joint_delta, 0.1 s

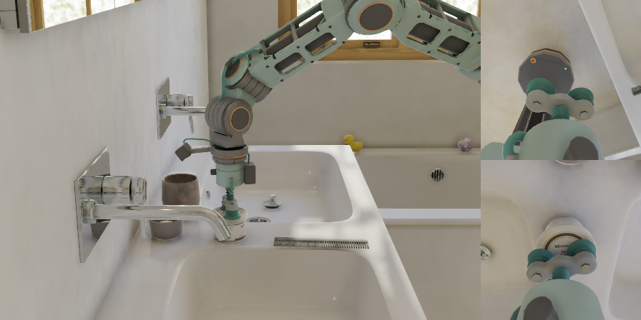R joints 117 13 -46 81 -42 -33 26, 532 -544 51, 0 0 -100, -55 -83 0, 0. L joints 147 -5 53 97 39 -51 17, 457 -33 254, 0 0 -100, 0 -100 0, 40. Torso joints 687. Camera 1386 416 507, -65 -71 -26, -73 68 -1

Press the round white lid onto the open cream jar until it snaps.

R495505504493499496502540 L500499500498500499499500
